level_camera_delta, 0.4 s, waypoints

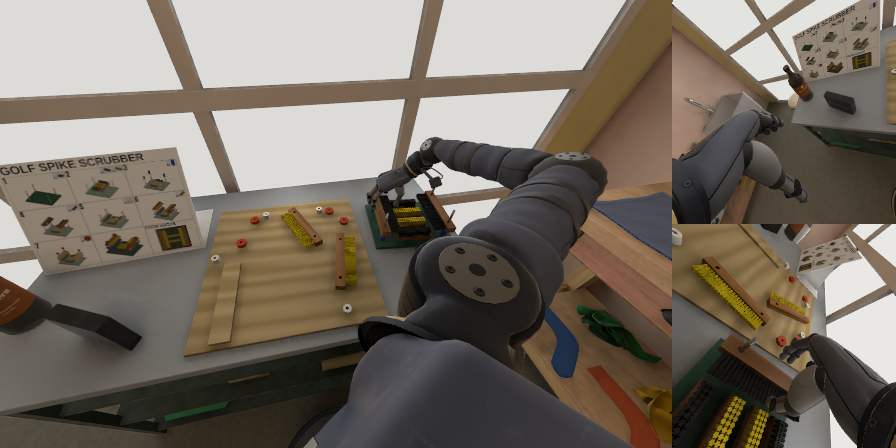R 166 494 602, -2 99 14, -100 0 -8, 62, tips 15 7 124, 23 84 125, 6 85 125, -10 40 66, -21 39 60. L -463 142 -108, 0 100 0, 79 0 -61, 96, tips 15 12 123, 21 -106 124, 4 -106 125, -13 -107 122, -28 -104 102. Base. Head -52 44. Camera 604, 0 70 71, 100 0 0

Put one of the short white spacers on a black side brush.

R427493477500499500471t500517500i500488500m500487500r500500500l500500500 L500500500 B500500500
